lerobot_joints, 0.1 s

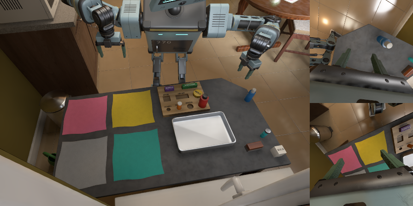R joints 22 120 37 125 -53 90 -132, 366 -322 313, 0 0 -100, 0 100 0, 110. L joints -21 83 65 134 94 -99 -31, 334 420 162, 1 -1 -100, 93 36 1, 61. Torso joints 296. Base. Camera 1111 -66 925, -58 -3 -81, -4 100 -1
{"right_j1.pos": 21.9, "right_j2.pos": 120.3, "right_j3.pos": 36.7, "right_j4.pos": 124.6, "right_j5.pos": -53.4, "right_j6.pos": 89.7, "right_j7.pos": -132.4, "right_grip.pos": 100, "left_j1.pos": -20.5, "left_j2.pos": 82.8, "left_j3.pos": 64.9, "left_j4.pos": 133.7, "left_j5.pos": 94.1, "left_j6.pos": -99.5, "left_j7.pos": -31.1, "left_grip.pos": 56, "t1.pos": 295.5, "forward.pos": 0.0, "left.pos": 0.0, "turn_left.pos": 0.0}

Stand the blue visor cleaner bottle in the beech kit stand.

{"right_j1.pos": 21.8, "right_j2.pos": 120.3, "right_j3.pos": 36.7, "right_j4.pos": 124.6, "right_j5.pos": -53.4, "right_j6.pos": 89.8, "right_j7.pos": -132.4, "right_grip.pos": 100, "left_j1.pos": -20.5, "left_j2.pos": 82.8, "left_j3.pos": 64.9, "left_j4.pos": 133.6, "left_j5.pos": 94.1, "left_j6.pos": -99.5, "left_j7.pos": -31.1, "left_grip.pos": 56, "t1.pos": 295.5, "forward.pos": 28.8, "left.pos": 22.1, "turn_left.pos": 0.0}
